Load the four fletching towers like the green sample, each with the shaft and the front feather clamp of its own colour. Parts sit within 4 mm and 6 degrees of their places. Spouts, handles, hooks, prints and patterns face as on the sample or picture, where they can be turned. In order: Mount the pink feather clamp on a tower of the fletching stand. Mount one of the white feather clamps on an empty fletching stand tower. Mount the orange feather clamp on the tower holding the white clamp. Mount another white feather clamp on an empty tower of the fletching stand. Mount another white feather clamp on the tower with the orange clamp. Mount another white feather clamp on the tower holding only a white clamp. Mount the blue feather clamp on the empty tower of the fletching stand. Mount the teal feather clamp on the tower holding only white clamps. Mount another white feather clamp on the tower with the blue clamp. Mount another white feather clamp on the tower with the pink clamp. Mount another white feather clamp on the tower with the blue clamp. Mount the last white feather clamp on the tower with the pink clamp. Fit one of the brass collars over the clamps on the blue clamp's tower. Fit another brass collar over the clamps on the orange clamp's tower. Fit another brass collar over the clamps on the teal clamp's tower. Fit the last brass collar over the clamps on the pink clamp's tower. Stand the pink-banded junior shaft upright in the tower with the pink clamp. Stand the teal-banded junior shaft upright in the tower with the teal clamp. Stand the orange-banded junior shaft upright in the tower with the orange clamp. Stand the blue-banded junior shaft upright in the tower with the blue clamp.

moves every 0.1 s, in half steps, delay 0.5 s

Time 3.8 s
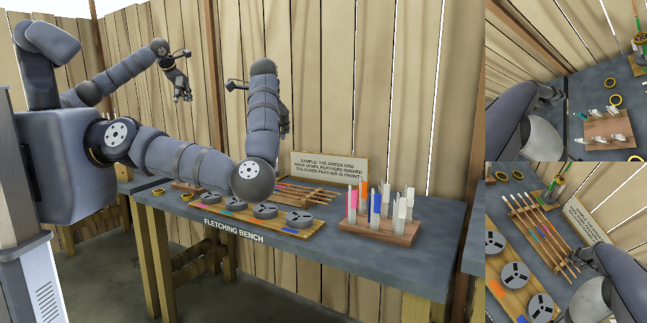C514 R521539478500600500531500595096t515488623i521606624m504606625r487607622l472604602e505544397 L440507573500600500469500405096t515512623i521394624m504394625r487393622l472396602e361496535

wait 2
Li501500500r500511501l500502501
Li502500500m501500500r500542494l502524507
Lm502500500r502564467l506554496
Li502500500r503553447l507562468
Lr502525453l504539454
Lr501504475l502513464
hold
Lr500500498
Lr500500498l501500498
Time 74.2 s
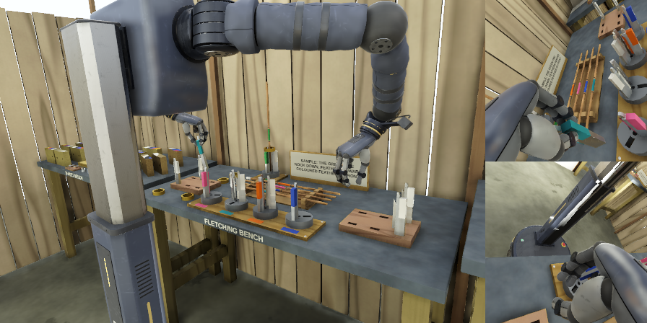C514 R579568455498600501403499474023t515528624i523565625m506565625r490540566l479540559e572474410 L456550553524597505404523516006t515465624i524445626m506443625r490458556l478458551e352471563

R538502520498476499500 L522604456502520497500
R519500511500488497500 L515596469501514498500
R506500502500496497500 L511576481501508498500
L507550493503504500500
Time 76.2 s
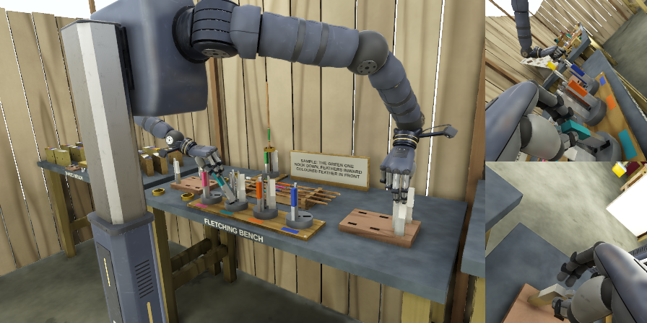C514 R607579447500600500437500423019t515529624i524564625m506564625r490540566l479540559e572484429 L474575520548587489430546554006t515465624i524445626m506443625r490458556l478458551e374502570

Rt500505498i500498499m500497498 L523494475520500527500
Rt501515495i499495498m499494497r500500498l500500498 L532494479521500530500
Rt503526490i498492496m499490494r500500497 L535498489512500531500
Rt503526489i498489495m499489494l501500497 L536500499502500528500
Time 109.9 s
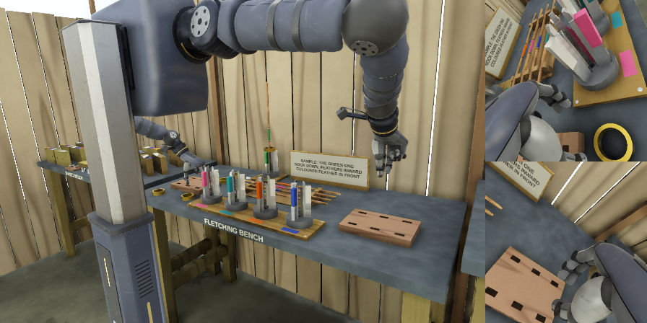C514 R598562458500600500563500578028t515526624i523568625m507569626r490540566l478539559e553477373 L443597567500600500404500529067t515494624i524412625m507412625r490459565l479461559e358506555

hold
L500510500
L500522500
L501536498
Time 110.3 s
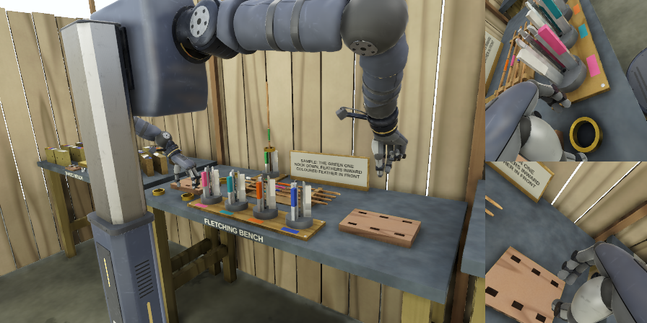C514 R598562458500600500563500578028t515526624i523568625m507569626r490540566l478539559e553477373 L436597562500600500409500541067t515494624i524412625m507412625r490460566l479461560e355503555

L503548500501500498500t500497500i500501500m500502500
L501546498t500494500i500505500m500505500
L500530500t500494500
L499514502t500494500i500505500m500505500
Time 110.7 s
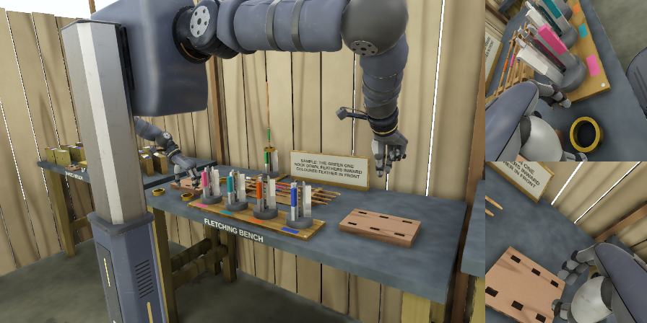C514 R598562458500600500563500578028t515526624i523568625m507569626r490540566l478539559e553477373 L436598562500600500409500541067t515494624i524412625m507412625r490460566l479461560e355503555

Lt500495500i500505500m500505500
Lt500496500i500505500m500505500
Lt500496500i500505500m500505500
Lt500501500i500501500m500505500
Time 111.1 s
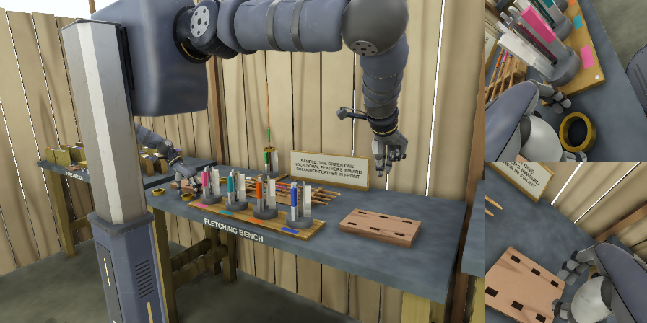C514 R598562458500600500563500578028t515526624i523568625m507569626r490540566l478539559e553477373 L436607562501600500409501541063t515492624i524413625m507414625r490460566l479461560e357510552

Lm499500500
Lt500495500i500502500m500501500
Lt501489499i499504499m500502499r500500497l501499498
Lt501487499i499506499m500505499
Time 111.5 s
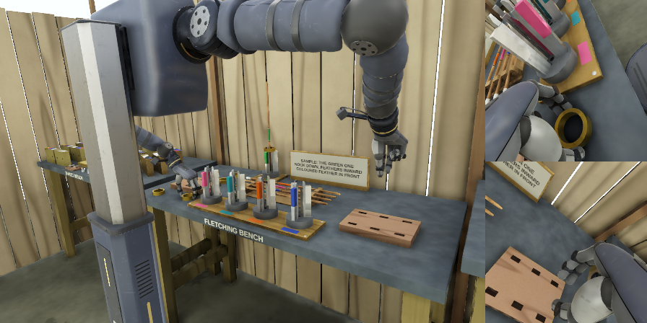C514 R598562458500600500563500578028t515526624i523568625m507569626r490540566l478539559e553477373 L436608562500600500409500541051t515486624i524420625m507420625r490460566l479461560e358512551

Lr500500497l501500497
Li500508500m500506499r500500497l500500497
L501492498r500500497
L501482498t500489499r500500497l500500498
L501456498i499507499r500500497l500499498
